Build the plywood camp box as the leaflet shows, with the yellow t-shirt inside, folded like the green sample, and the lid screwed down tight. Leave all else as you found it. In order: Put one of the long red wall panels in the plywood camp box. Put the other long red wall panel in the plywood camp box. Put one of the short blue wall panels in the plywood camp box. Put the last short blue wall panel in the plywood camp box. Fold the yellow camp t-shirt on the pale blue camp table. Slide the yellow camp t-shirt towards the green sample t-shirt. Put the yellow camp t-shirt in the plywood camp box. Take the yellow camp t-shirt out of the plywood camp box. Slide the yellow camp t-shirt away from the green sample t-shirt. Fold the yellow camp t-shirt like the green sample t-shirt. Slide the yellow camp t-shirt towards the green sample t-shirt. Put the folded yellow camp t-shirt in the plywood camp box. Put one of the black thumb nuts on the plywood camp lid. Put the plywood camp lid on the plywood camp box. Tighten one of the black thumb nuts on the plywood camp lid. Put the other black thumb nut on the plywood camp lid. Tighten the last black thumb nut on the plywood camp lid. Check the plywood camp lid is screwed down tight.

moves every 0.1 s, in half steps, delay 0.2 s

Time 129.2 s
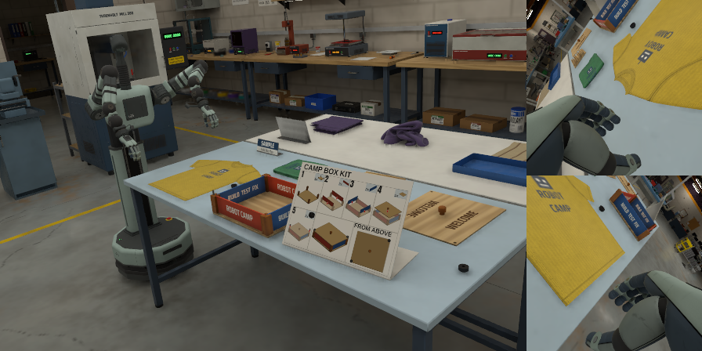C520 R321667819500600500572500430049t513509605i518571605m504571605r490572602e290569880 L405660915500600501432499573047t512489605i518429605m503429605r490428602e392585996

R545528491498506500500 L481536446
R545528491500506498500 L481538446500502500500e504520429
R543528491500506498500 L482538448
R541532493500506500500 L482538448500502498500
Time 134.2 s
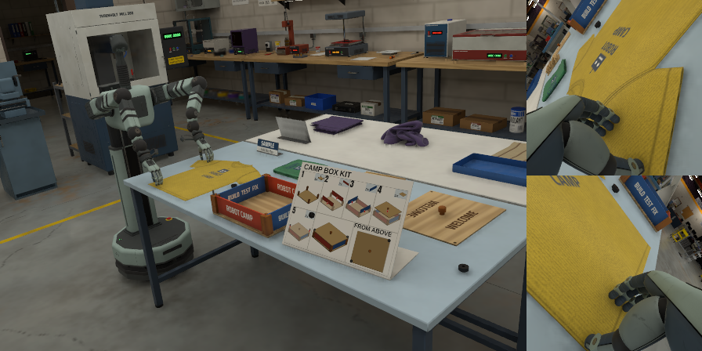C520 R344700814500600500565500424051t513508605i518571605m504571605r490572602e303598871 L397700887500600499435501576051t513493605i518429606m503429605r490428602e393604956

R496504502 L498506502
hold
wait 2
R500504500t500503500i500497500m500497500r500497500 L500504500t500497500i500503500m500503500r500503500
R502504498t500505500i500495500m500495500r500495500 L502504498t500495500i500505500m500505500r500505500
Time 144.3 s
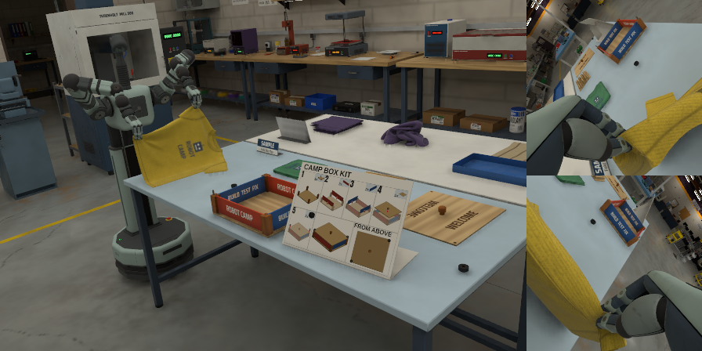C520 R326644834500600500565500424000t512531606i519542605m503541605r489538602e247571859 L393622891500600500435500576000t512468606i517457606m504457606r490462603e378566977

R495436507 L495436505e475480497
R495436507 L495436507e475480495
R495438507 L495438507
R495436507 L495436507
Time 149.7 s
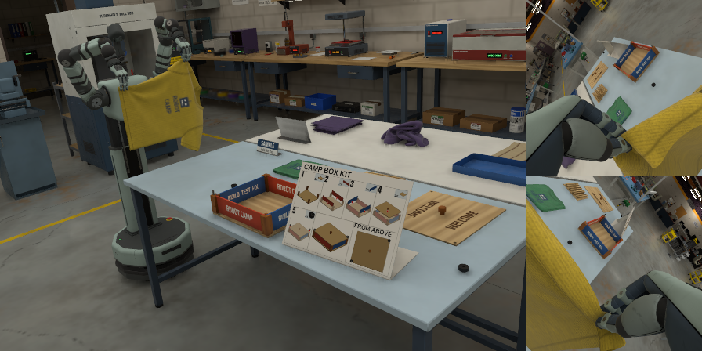C520 R320583836500600500563500423000t512531606i519542605m503541605r489538602e242542875 L388561892500600500437500577000t512468606i517457606m504457606r490462603e353536970

B453500500
B444500500
B440500500
B440500500
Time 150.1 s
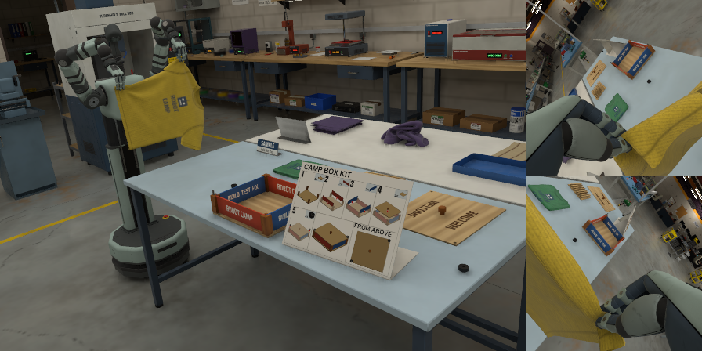C520 R310583849500600500564500423000t512531606i519542605m503541605r489538602e232542886 L378561905500600500437500577000t512468606i517457606m504457606r490462603e344536982

B444499500
B451499500
B461500500
B473500500
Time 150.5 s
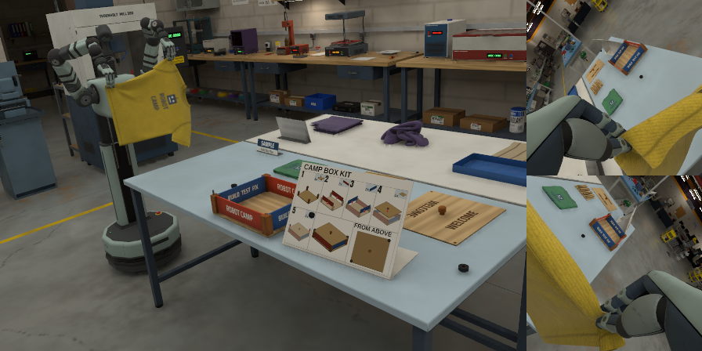C520 R292582869500600500564500423000t512531606i519542605m503541605r489538602e216542905 L360561925500600500437500577000t512468606i517457606m504457606r490462603e327536999

B488500500
hold
hold
hold
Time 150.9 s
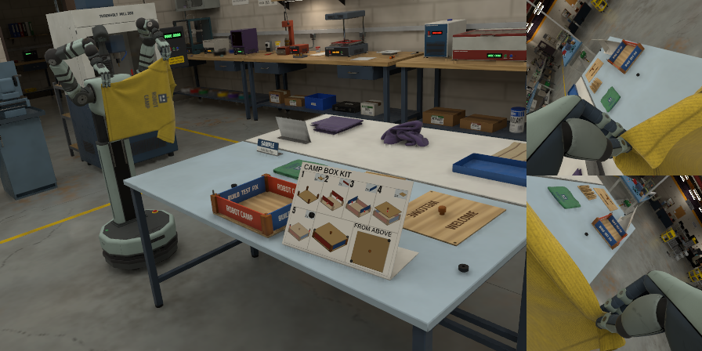C520 R286582877500600499564499423000t512531606i519542605m503541605r489538602e208542914 L353560933500600500437501577000t512468606i517457606m504457606r490462603e319536999

hold
hold
hold
hold
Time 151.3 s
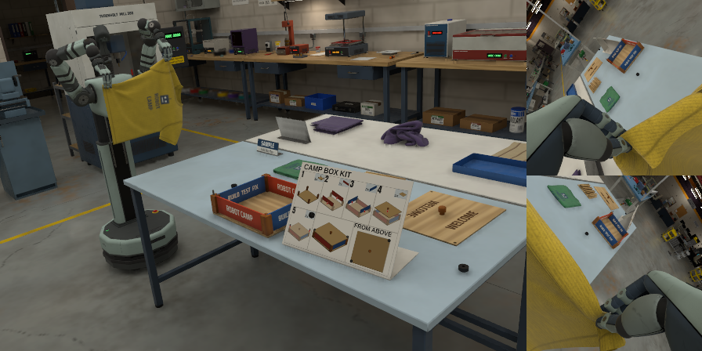C520 R288583874500600500564500423000t512531606i519542605m503541605r489538602e208542914 L355562930500600500437500577000t512468606i517457606m504457606r490462603e319536999

hold
hold
hold
hold
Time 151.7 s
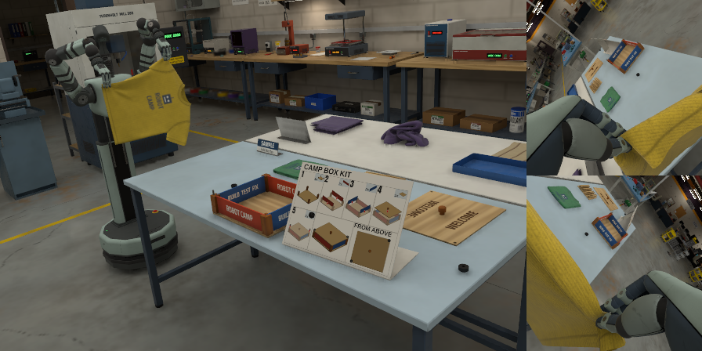C520 R287583875500600500564500423000t512531606i519542605m503541605r489538602e208542914 L355561931500600500437500577000t512468606i517457606m504457606r490462603e319536999

hold
hold
R498500502 L498500504
R500512502e504514498 L500512502e502514496
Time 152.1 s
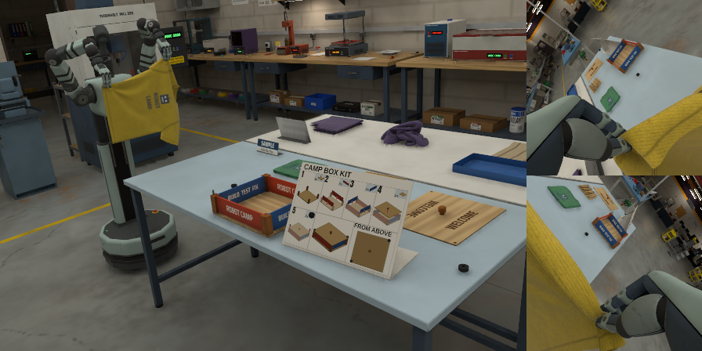C520 R287583875500600500564500423000t512531606i519542605m503541605r489538602e208542914 L354561931500600500437500577000t512468606i517457606m504457606r490462603e319536999

R500530502e504530500 L500530502e500532496
R498542502e502542500 L500544502e502544498
R498548502e502546496 L498548502e506546501
R498546502e502544496 L498546504e506542501
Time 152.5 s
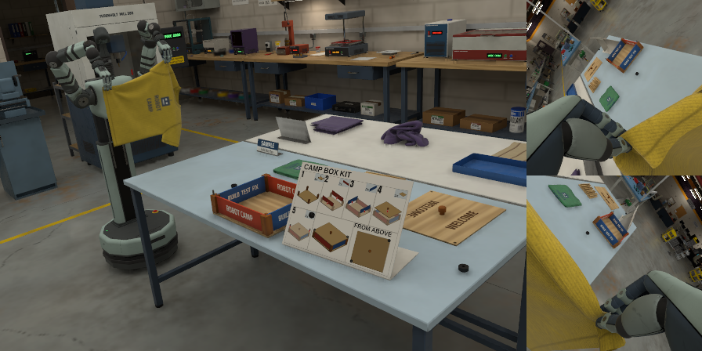C520 R287587875500600500564500423000t512531606i519542605m503541605r489538602e208545914 L355566931500600500437500577000t512468606i517457606m504457606r490462603e320539999

R498540502e502542498 L498542504e502542498
R498526504e504538503 L498526504e491540489
hold
R498500502
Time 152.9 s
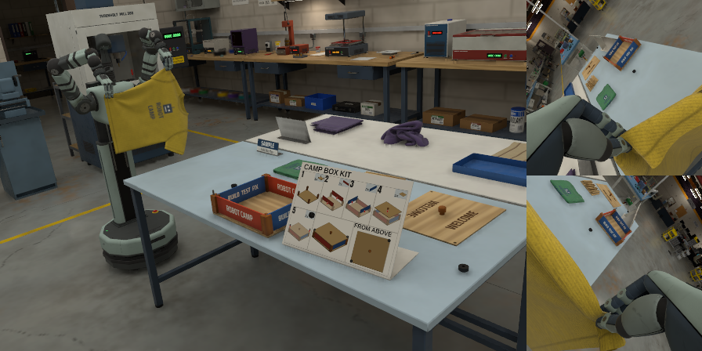C520 R287597875500600500564500423000t512531606i519542605m503541605r489538602e208555913 L355576931500600500437500577000t512468606i517457606m504457606r490462603e320548999

L498498502
hold
hold
hold
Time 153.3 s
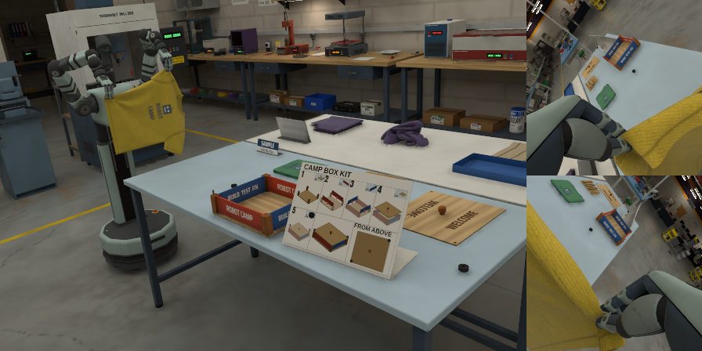C520 R287598875500600500564500423000t512531606i519542605m503541605r489538602e208557914 L354576931500600500437500577000t512468606i517457606m504457606r490462603e319551999

hold
hold
hold
hold
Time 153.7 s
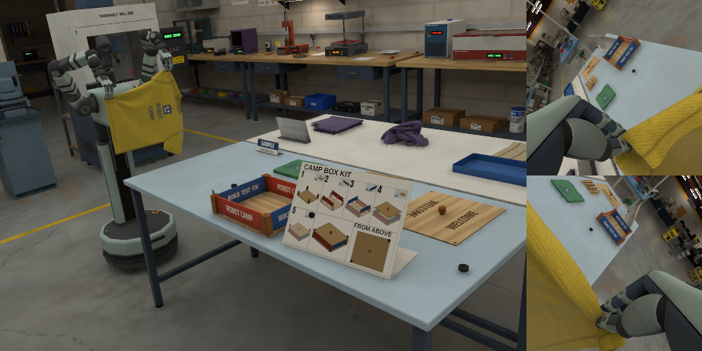C520 R287598875500600500564500423000t512531606i519542605m503541605r489538602e208557914 L355576931500600500437500577000t512468606i517457606m504457606r490462603e319551999

hold
hold
hold
R500512502 L498512504
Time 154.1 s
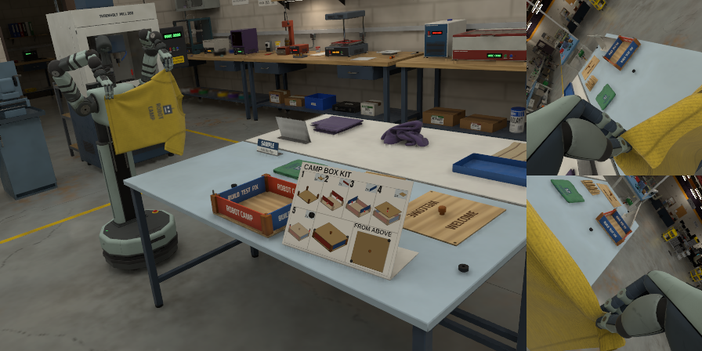C520 R287598875500600500564500423000t512531606i519542605m503541605r489538602e208557914 L355576931500600500437500577000t512468606i517457606m504457606r490462603e319551999

R500526504 L500528504
R502542504 L503544506
R502554502 L503556506
R502562502500498500500 L501562506
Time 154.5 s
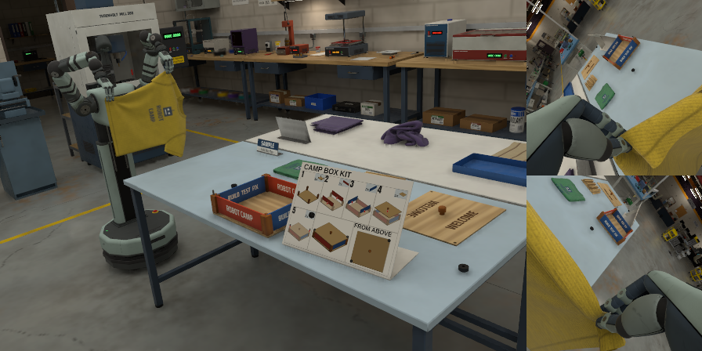C520 R287602875500600500564500423000t512531606i519542605m503541605r489538602e208558913 L355580931500600500436500577000t512468606i517457606m504457606r490462603e321551999

R502562502 L500562504500498500500
R502562504 L500560504
R502562504 L501562506
R502560504 L501562506
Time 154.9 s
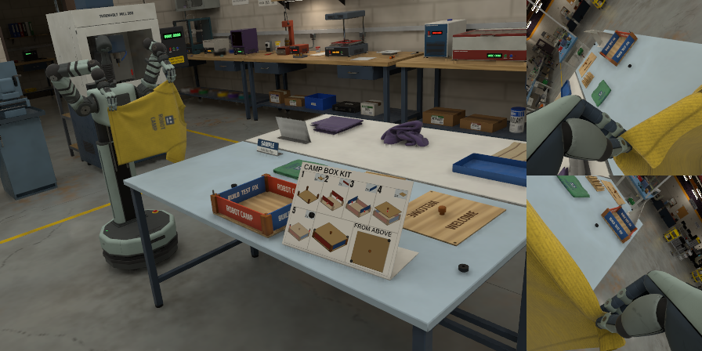C520 R288615875500600500564500423000t512531606i519542605m503541605r489538602e206562908 L355594932500600500436500577000t512468606i517457606m504457606r490462603e329554999

R502560502 L503562506
R502560502 L503562506
R502562502500498500500 L503560506500498500500
R502562504e513526474 L500560504e530524496
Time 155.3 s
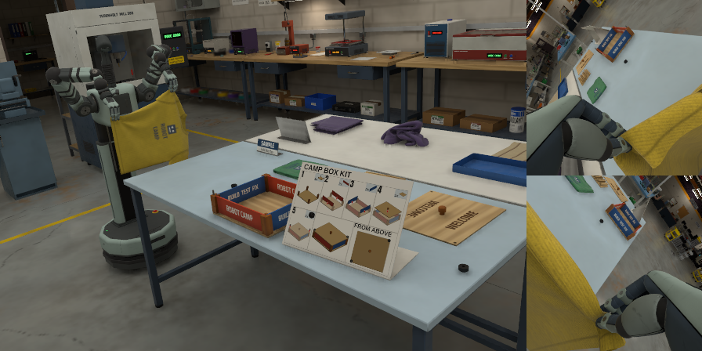C520 R289629875500600500564500423000t512531606i519542605m503541605r489538602e207565904 L356607932500600500436500577000t512468606i517457606m504457606r490462603e336558999

R502562502e515528474 L500562504
R502560502 L503562506
R502558504 L503558506
R502548504 L500548504
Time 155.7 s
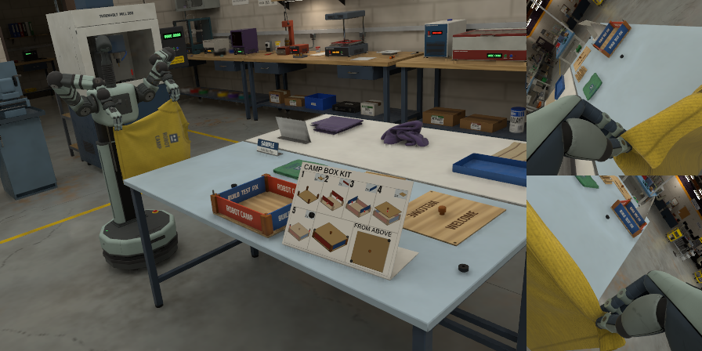C520 R290642876500600500565500424000t512531606i519542605m503541605r489538602e210571899 L357621933500600500435500576000t512468606i517457606m504457606r490462603e342563999

R500534502500498500500 L498534504
R498516502 L498516504
R498504502
L498498502
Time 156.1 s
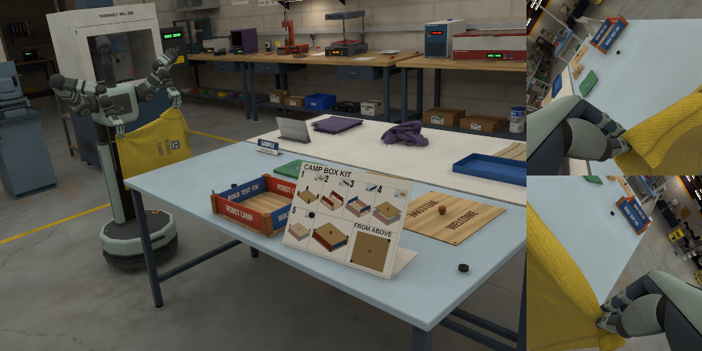C520 R290652876500600500565501424000t512531606i519542605m503541605r489538602e213574896 L357630933500600500435500576000t512468606i517457606m504457606r490462603e345566999

hold
hold
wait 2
L498498500
hold
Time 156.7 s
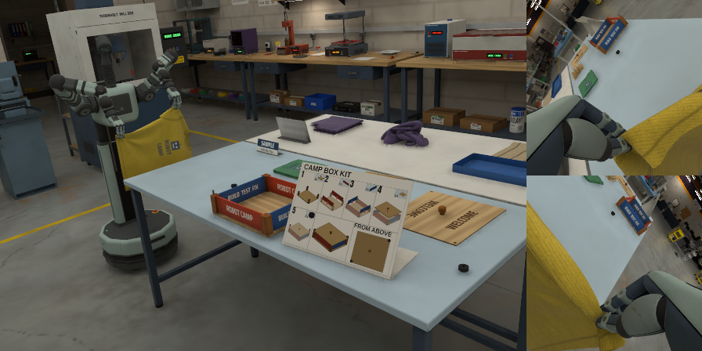C520 R290652876500600500565500424000t512531606i519542605m503541605r489538602e213575895 L357631933500600500435500576000t512468606i517457606m504457606r490462603e345566999

hold
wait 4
B502500500
B507500500
B515500500
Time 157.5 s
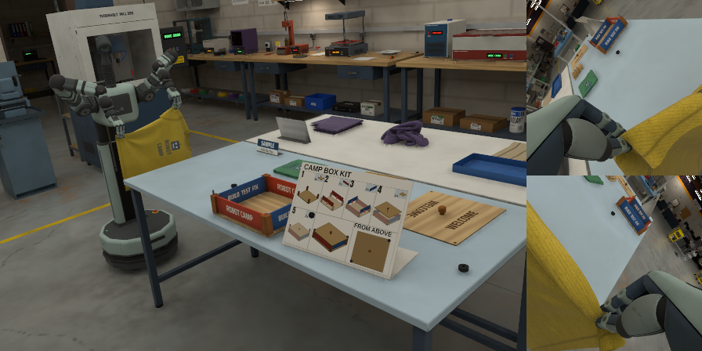C520 R290652876500600500565500424000t512531606i519542605m503541605r489538602e213575895 L357631933500600500435500576000t512468606i517457606m504457606r490462603e345566999

B523500500
R502502496500500500500 B530500500
R502502498 B537500500
B543500500
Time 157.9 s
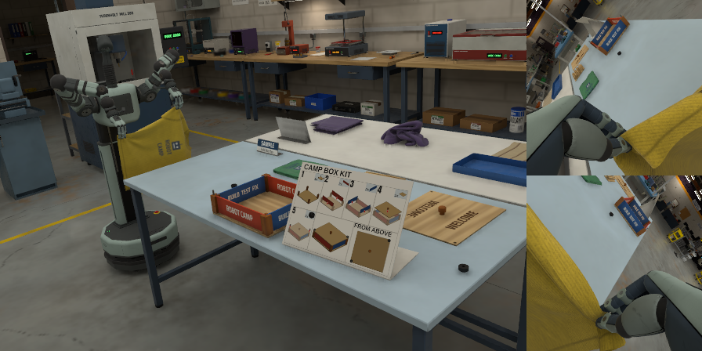C520 R295652870500600500565500424000t512531606i519542605m503541605r489538602e217575891 L361630928500600500435500576000t512468606i517457606m504457606r490462603e349566999

B547500500
R498498502 L500498502 B550500500
B553500500
B554500500
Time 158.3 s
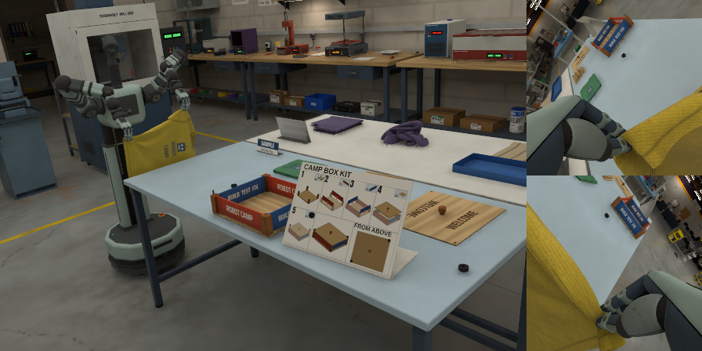C520 R308652856500600500565500424000t512531606i519542605m503541605r489538602e228575877 L374631913500600500435500576000t512468606i517457606m504457606r490462603e361566999

B554500500
B553500500
B552500500
B548500500
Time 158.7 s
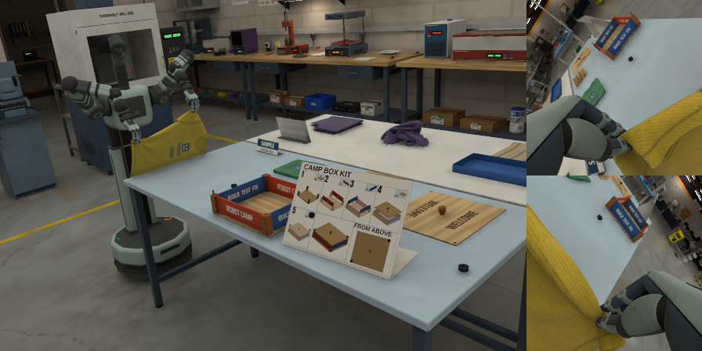C520 R323652838500600500565500424000t512531606i519542605m503541605r489538602e243575860 L390631895500600500435500576000t512468606i517457606m504457606r490462603e376566982

B544500500
B538500500
B532500500
B525500500
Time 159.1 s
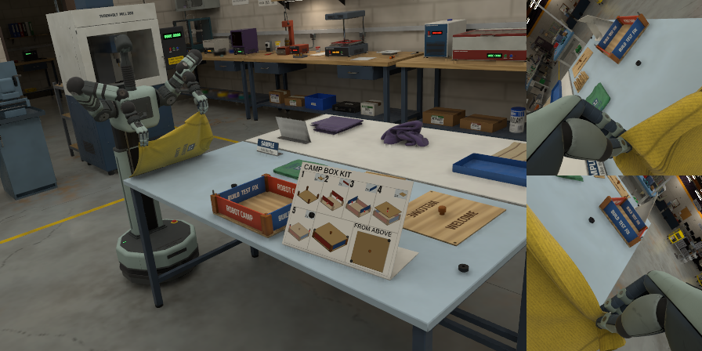C520 R336652822500600500565500424000t512531606i519542605m503541605r489538602e257575844 L403631879500600500435500576000t512468606i517457606m504457606r490462603e390566966

B518500500
B510500500
hold
hold
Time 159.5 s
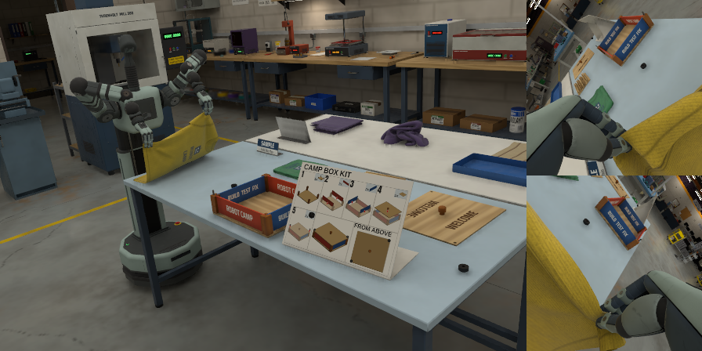C520 R343652815500600500565500424000t512531606i519542605m503541605r489538602e264574835 L410631872500600500435500576000t512468606i517457606m504457606r490462603e397566958

hold
hold
L502502498500498500500
hold
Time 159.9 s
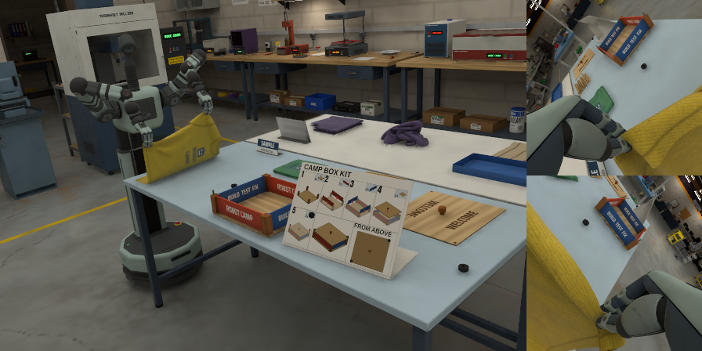C520 R342652815500600500565500424000t512531606i519542605m503541605r489538602e265574835 L409630873500600500435500576000t512468606i517457606m504457606r490462603e398566957

hold
hold
hold
hold
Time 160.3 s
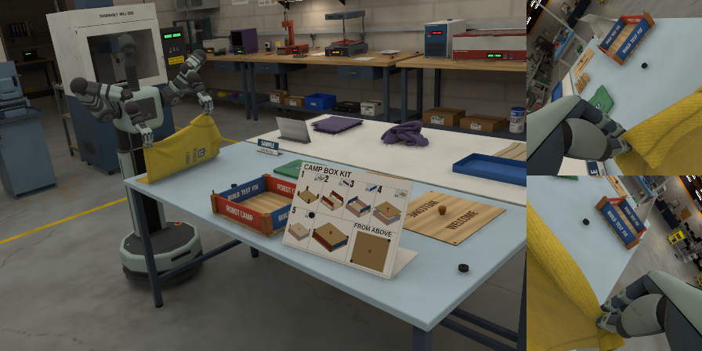C520 R343652815500600500565500424000t512531606i519542605m503541605r489538602e265575834 L410631872500600500435500576000t512468606i517457606m504457606r490462603e398566956

hold
hold
hold
L498500502
